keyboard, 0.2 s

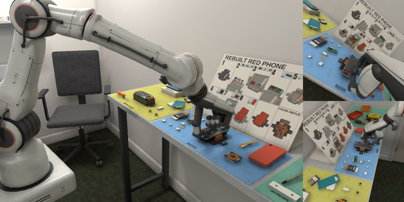R 185 403 706, 0 100 0, 83 0 55, 0, tips 25 51 155, 26 82 157, 10 63 94, -14 59 84, -31 57 76. Camera 433, -1 35 93, 100 2 0

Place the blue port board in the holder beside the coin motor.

> f5 q4
